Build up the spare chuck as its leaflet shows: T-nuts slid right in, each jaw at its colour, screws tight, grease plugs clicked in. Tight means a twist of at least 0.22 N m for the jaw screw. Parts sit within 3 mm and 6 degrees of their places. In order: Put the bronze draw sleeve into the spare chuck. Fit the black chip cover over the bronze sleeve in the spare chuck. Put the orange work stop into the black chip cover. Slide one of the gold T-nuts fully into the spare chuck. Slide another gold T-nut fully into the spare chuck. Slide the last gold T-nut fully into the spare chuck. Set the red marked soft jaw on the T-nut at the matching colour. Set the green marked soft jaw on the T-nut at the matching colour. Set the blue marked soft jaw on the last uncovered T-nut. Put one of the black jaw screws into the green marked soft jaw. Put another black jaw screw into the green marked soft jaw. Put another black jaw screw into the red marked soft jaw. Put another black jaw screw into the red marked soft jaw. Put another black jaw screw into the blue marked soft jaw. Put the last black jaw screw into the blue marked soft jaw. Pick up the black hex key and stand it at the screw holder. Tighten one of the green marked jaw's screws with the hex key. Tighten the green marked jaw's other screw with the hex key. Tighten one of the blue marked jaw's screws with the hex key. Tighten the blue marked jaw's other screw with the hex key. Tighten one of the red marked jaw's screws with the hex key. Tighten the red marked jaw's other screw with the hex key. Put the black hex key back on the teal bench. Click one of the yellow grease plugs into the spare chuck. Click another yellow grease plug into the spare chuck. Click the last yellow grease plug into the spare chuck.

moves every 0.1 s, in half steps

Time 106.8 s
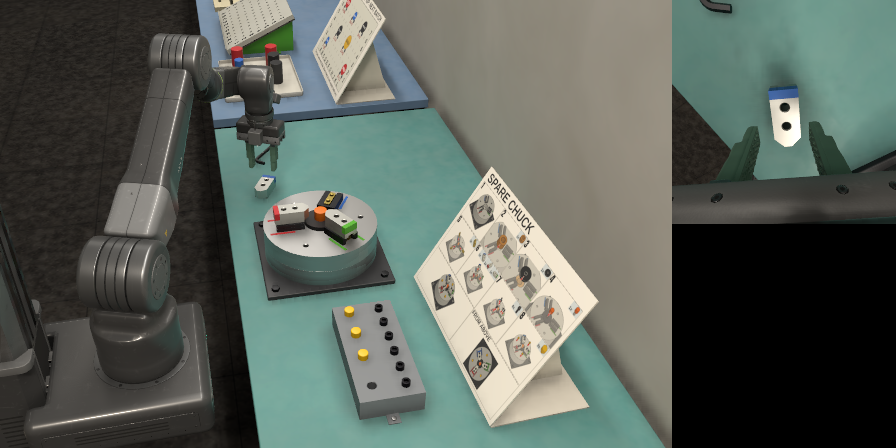C535 R453745652500600500596500473048e428640576

R501520498
hold
R499498497
hold
hold
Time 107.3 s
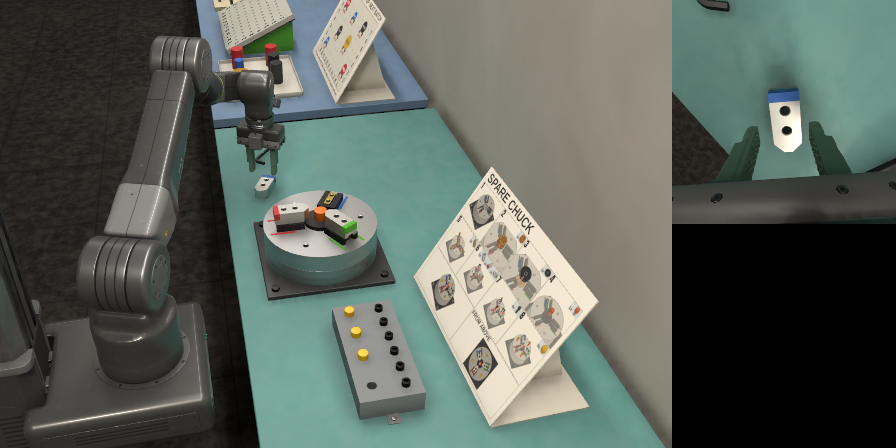C535 R453747652500600500596500473048e428641576

R501498498
R501498496
R502498494
hold
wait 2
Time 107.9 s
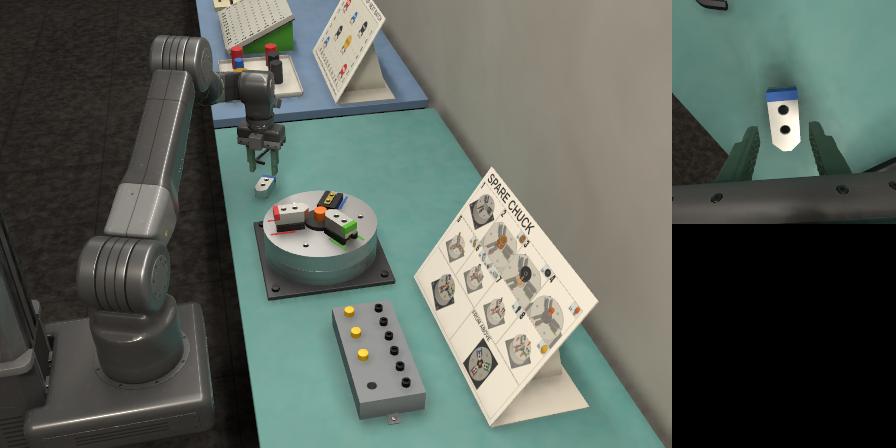C535 R454747652500600500596500473048e428641576

R501514498
R501528498
R501538498
R499540497
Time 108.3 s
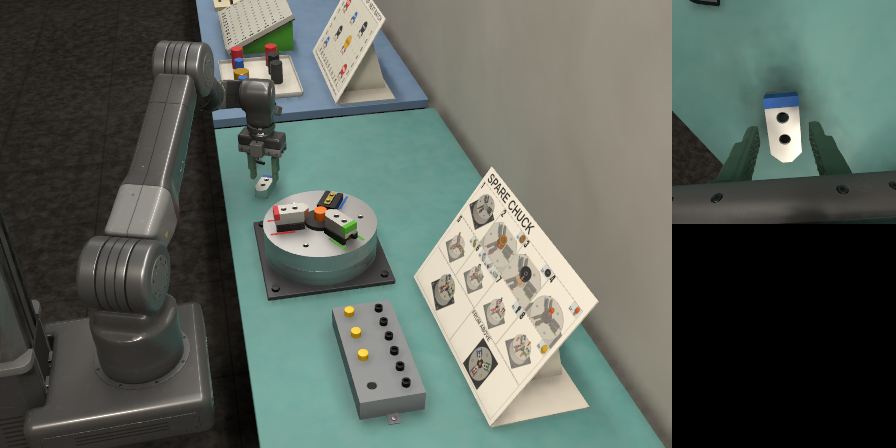C535 R454754652500600500596500473048e428644578

R499538497
R499528497
R501514498
hold
